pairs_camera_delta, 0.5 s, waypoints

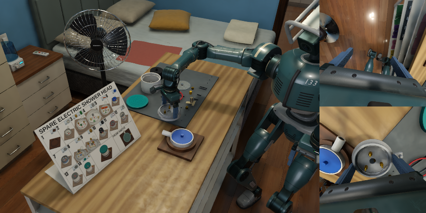R 49 16 1467, 1 79 62, -45 -55 70, 103. L 492 212 973, 0 79 61, -76 -39 51, 110. Base. Camera 1802, 0 -79 -61

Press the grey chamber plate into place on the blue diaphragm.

R: position x=+33 y=+40 z=-85 rotation rx=+0.2 ry=+26.0 rz=+20.2 grip=-10 | L: position x=+0 y=+0 z=+0
